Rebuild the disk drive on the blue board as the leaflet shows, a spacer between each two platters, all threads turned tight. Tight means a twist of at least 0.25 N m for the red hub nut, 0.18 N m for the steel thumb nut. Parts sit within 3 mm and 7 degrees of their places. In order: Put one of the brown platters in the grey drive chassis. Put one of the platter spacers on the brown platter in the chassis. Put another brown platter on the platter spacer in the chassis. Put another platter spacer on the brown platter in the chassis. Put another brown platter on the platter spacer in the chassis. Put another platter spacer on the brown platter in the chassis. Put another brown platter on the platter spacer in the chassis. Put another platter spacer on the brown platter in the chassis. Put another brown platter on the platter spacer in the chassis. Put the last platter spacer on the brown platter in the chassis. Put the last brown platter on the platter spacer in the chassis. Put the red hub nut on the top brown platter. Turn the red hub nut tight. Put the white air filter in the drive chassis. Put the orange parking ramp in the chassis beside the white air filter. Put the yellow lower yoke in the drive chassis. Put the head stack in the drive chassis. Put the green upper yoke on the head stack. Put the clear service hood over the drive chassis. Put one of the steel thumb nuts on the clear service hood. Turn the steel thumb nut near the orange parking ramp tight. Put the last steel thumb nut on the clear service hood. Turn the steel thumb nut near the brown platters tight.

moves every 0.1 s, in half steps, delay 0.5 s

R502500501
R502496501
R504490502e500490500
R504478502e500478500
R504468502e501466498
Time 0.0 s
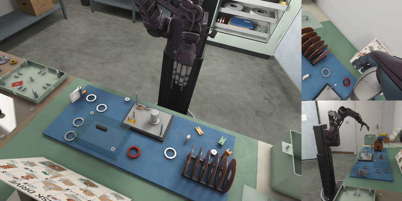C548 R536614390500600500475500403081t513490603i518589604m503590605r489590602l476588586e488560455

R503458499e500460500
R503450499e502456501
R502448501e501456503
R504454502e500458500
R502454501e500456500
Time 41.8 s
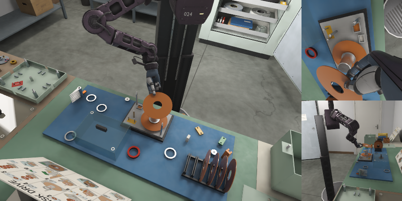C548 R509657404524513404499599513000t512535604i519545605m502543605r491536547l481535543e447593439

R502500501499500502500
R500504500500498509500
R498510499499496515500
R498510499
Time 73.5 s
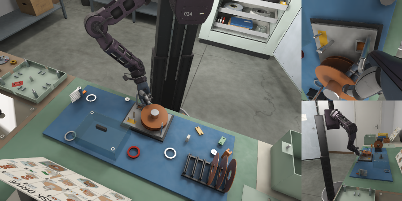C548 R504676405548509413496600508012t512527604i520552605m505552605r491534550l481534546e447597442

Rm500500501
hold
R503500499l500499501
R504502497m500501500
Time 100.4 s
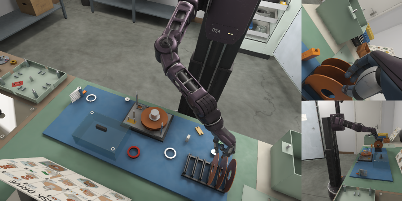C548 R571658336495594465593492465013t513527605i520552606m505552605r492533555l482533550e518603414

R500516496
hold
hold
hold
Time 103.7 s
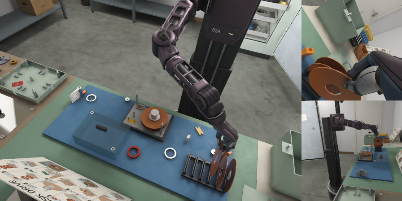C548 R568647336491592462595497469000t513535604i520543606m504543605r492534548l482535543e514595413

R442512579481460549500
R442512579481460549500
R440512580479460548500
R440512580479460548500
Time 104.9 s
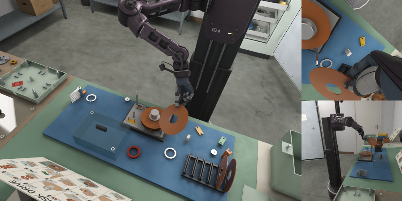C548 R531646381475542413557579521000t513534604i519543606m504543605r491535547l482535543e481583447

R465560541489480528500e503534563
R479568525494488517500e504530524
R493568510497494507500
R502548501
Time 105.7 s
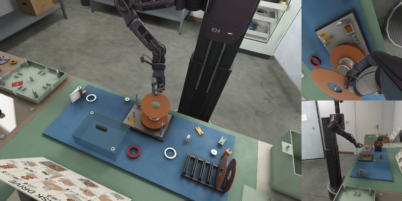C548 R511659405502513401500599513000t512534604i519543605m504543605r491536547l482535543e474591482

hold
R501500498
R500500496
hold
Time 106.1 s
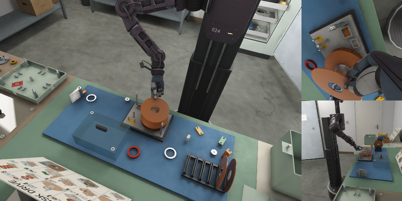C548 R511665405503512401499599512000t512534604i519543605m504543605r491536547l482535543e475595480

hold
hold
R503506499504500500500
R504512500509500500500
R504512500509500500500
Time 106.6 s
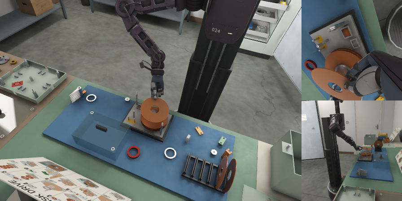C548 R511665405503513401500599513000t512534604i519543605m504543605r491536547l482535543e475594479

R503510499
R503512499
R502514501
hold
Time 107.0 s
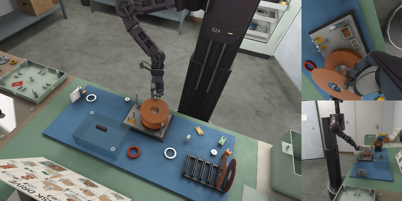C548 R511666405503515401500599515000t512534604i519543605m504543605r491536547l482535543e475595479

R501504503
R503500504
R502500505
R502500505496500500500
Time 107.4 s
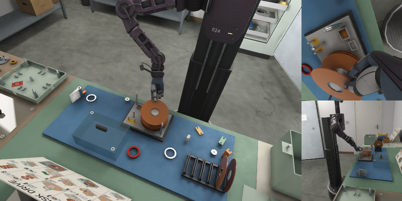C548 R511669405503518402500598518000t512534604i519543605m504543605r491536547l482535543e475595477

R502506505489500499500
R502518505478500500500
R502524505471500501500
R503518504478500500500
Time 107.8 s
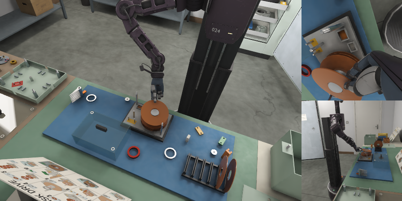C548 R511670406503518402500598518000t512534604i519543605m504543605r491536547l482535543e475596477

hold
hold
hold
hold
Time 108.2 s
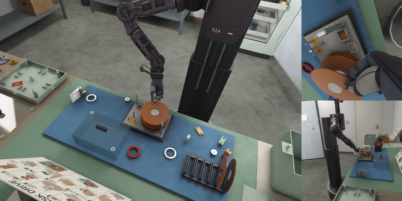C548 R511672406503507400500600507000t512534604i519543605m504543605r491536547l482535543e476599479

Rt499518492i498491497m500492496
R502500501502500501500t500506498i500497499m500497499
R504502502504502500500t500499500i500501500m500501500
R504502502509502500500t500497500i500504500m500503500
R502504501512502499500t500496500i500506500m500505500
R502504501515502501500t500494500i500510500m500507500r500499503l500498502
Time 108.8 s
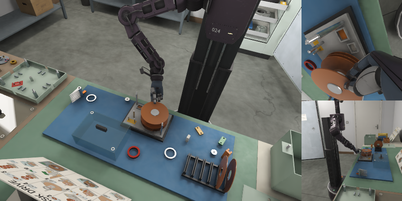C548 R511673406503500400500600500000t512534604i519543605m504543605r491536547l482535543e478603480

R504504502515504501500t501496500i500506500m501505500l500499502
R503504499513502502500m501503500r500499506l500498505
R501502498508502502500r500499503l500499503
Rl500500501
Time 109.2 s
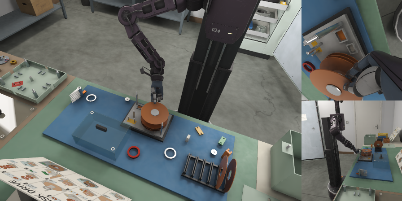C548 R511674406502504400500600504001t512531605i520545606m504545605r491536547l482535543e477603479

Rr500500502l501500501
R503500499m501502500
Rr500500502l500500501
Rm501502501r500500502l500500501
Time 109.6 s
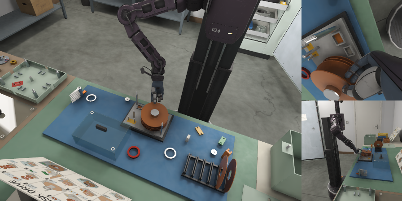C548 R511675407500513401500599513012t512527604i520552606m505551605r492535550l482534545e477601477

Rm500502501l500500501
R502498510
R501498529l500500501
R502480538
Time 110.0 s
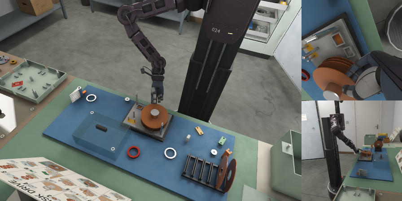C548 R511676407500515401500599515012t513527604i520552606m505551605r492534553l482533548e477601476

R503446530m500499500
R499426517500504496500
R489428508499514488500
R480444506498524481500
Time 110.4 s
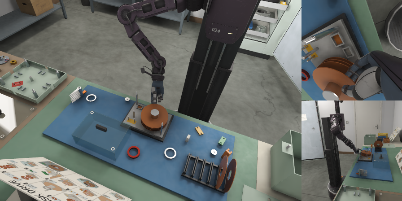C548 R511675408500515401500599515013t513527604i520552606m506553605r492534555l482533549e477601477

R472462507498530477500
R467478509500536471500
R461486508499544464500
R455490505498550462500
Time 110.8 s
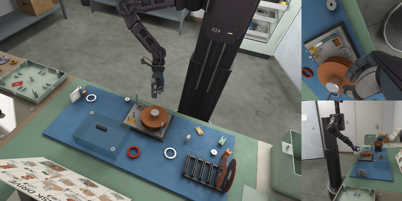C548 R511667414499515401501599515013t513527604i520552606m505552606r492534555l482533549e475595485

R451494505499552460500
R451496505499552460500
R453500506497552461500
R451502505495552460500
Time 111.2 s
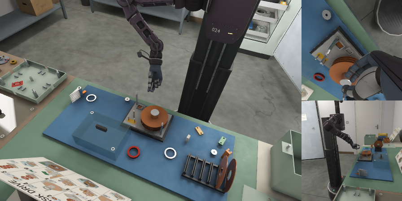C548 R505658416481516403520597513013t513527604i520552606m505552605r492534555l482533549e475589493

R451502505494552462500
R451500505491552463500
R451500505491552463500
R451500505491552463500
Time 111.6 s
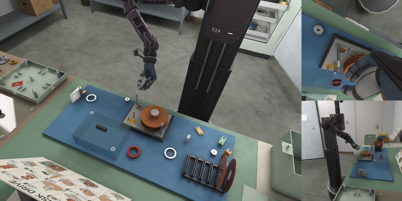C548 R492657418450527417552585497013t513527604i520552606m505552605r492534555l482533549e476586498

R449500505492552461500
R449500505492552461500
R447500504491552463500
R447500504491554463500
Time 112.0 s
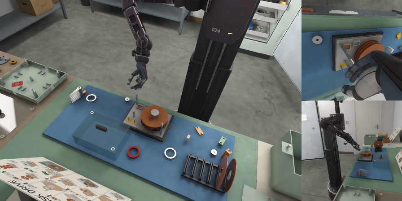C548 R481658420432540438567567470013t513527604i520552606m505552605r492534555l482533549e477584501

R447500504491554463500
R446500506492552461500
R445500505492552461500
R444500506491552463500
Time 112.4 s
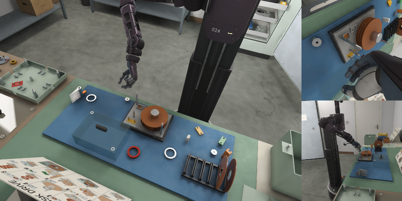C548 R472659421427555459568548444013t513527604i520552606m505552605r492534555l482533549e477582503

R444500506491554463500
R444500506491554463500
R446500507490552464500
R446502507490554466500
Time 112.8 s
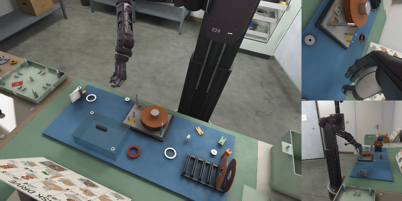C548 R460659423434573482551527419013t513527604i520552606m505552605r492534555l482533549e477581503

R443506508487556467500
R445510509486554469500
R447514510486552469500
R452518508487548472500e493508472
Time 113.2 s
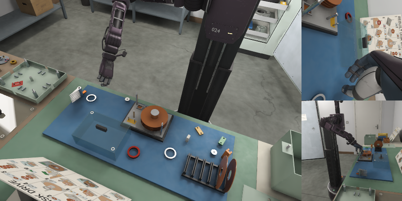C548 R449660425453588499522511403013t513527604i520552606m505552605r492534555l482533549e477582501

R459522507491542478500
R467536504493534483500
R480560506495524487500
R488570503497514492500
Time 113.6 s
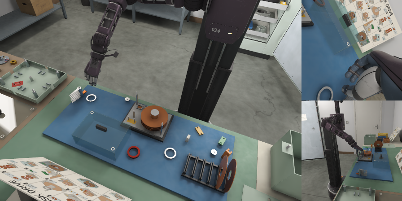C548 R437662427477597505485501401013t513527604i520552606m505552605r492534555l482533549e476583498

R496568500
R503552499
R504524500
hold
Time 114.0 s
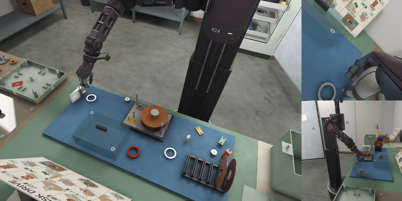C548 R428669429497600501454500411013t513527604i520552606m505552605r492534555l482533549e475586491

hold
hold
hold
hold
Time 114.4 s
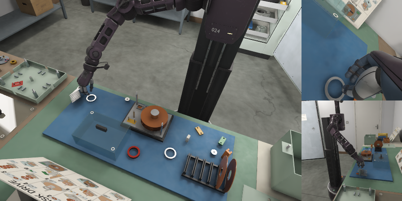C548 R427682429500600500451501413013t513527604i520552606m505552605r492534555l482533549e476596485

R504496500
hold
R504496500
hold
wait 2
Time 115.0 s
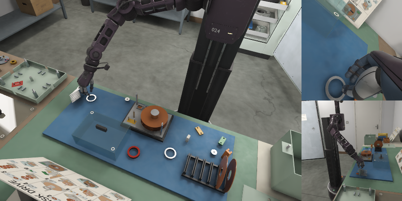C548 R427682429500600500451500413013t513527604i520552606m505552605r492534555l482533549e476596485

Rt500496501i500505501m500502500r500499501
Rt500485502i500517502m500512502r500498510l501498505
Rt500472501i499526501m499525502r499507532l501500522
Rt500468498i498530497m498529501r498535545l498520539
Rt500476497i498521496m498526498r498557535l493549533
Rr499545516l493553514
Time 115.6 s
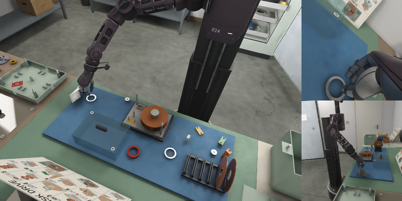C548 R427682429500600500451500413013t513527604i520552606m505552605r492534555l482533549e476596485

Rr500524501l496533499
Rr500510498l500515494
hold
hold
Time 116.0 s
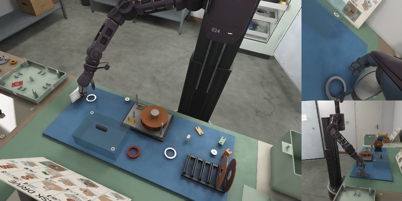C548 R427682429500600500451500413061t513502606i519578607m505574608r491540587l483533573e476596485

hold
hold
hold
hold
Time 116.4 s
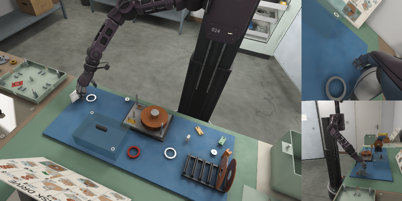C548 R427682429500600500451500413081t512490603i518589604m503589606r490587603l476584588e476596485

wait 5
R504516500t500509502i500491502m500493500r500493500l500495503
R504532500t500509501i500490501m500489499r500488500l500491505
R504540500t500508501i500492501m500489500r500489500l500492504
R504536497t500504500i500495500m500495500r500495500l500497501
R504532497i500499500m500499500r500498500l500498501
R503526499t500506501i500496501m500499500
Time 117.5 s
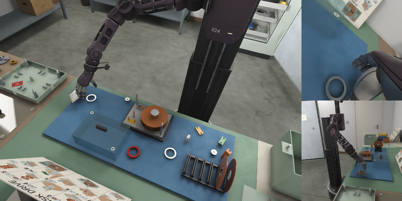C548 R427682429500600500451500413081t512490603i518589604m503589605r489590602l477588586e476596485

R504516502t500502500i500499500
Rt500506500i500497500m500498500
Rt500509500i500495500m500497500
Rt500510500i500494500m500496500
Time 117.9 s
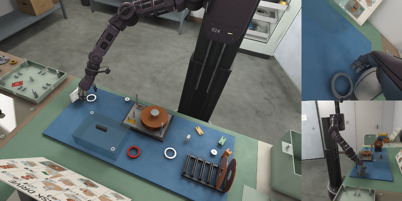C548 R427689429500600500451500413067t513499605i518579605m504578605r490579602l477578590e478603482

Rt500502500i500496500m500495501r500495500l500496501
Rt500501499m500495500l500495501
Rt500501499i500496500m500495500r500495500l500494501
Ri500496500r500495500l500494500
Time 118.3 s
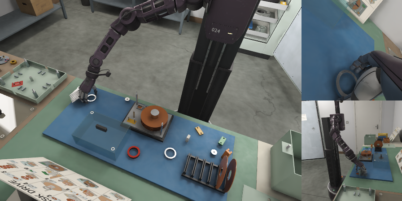C548 R427693429500600500451500413061t513503605i518576606m504578605r490578602l477578591e479607480

Rt500498500i500501500m500495500r500495500l500495500
Rm500495500r500495500l500496500
Rm500495500r500495500l500495500
Rm500495500r500495500l500495500
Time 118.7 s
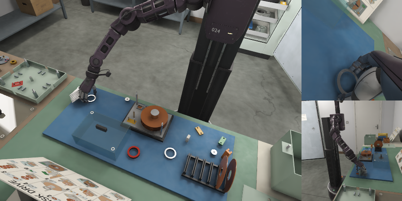C548 R427693429500600500451500413052t513509605i518572606m503575605r490574602l477575592e479607480

Rm500495500r500495500l500495500
Rm500495500r500495500l500495500
Rm500495500r500495500l500495500
Rt500504500i500499500m500499500r500503500l500505500
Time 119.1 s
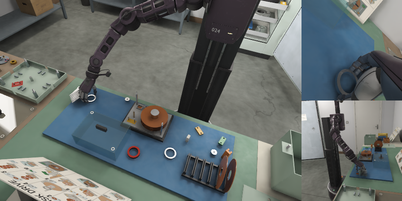C548 R427693429500600500451500413051t513508604i518572606m504571605r490569602l477568592e479607480

Rt500509500i500496500m500498500
Rt501513499i500494500m500497499
Rm500496499
Rt500512499i500493500m500493499r500498500l500499500
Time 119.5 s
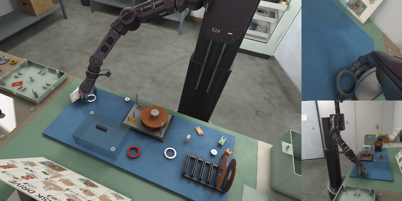C548 R427693429500600500451500413051t513507604i518572606m503569605r490563602l476562592e479607480

Ri500492499m500492499
hold
R503500499500500500500
hold
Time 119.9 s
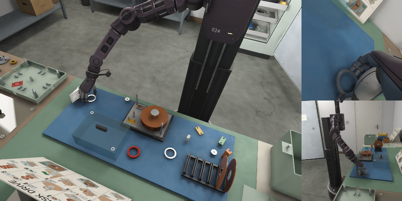C548 R427693429500600500451500413048t513510605i518571606m503569605r490565602l476566592e479607480

hold
R503490499
R505480498
R517462493500494500500
R538452485500486500500
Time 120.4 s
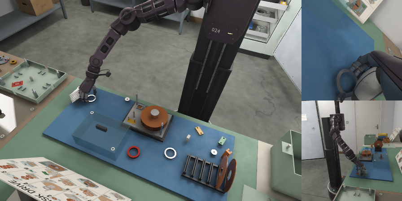C548 R427693429500600500451500413046t513511605i518570605m503569605r490563602l476565592e479607480

R571450472500474500500
R598456458500462500500
R613460450500456500500
R618464448501454498500
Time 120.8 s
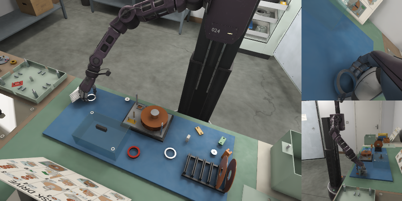C548 R428690429500600500451500413046t513510605i518569605m503568605r490563602l476565592e478605481

R621466447499454497500
R621466447501454498500e496482489
R622466448500454500500e496486480
R621466447500452500500e497492474
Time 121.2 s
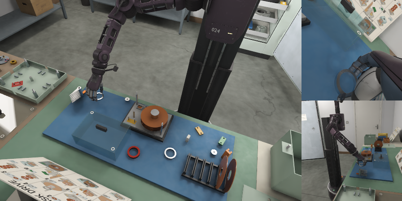C548 R442681422499600500470500405046t513510605i518569605m503568605r490563602l476565592e475594486

R620468448501454498500e498500466
R618466448501454498500e499502455
R618466448500454500500e501502447
R614470450500454500500e503506442
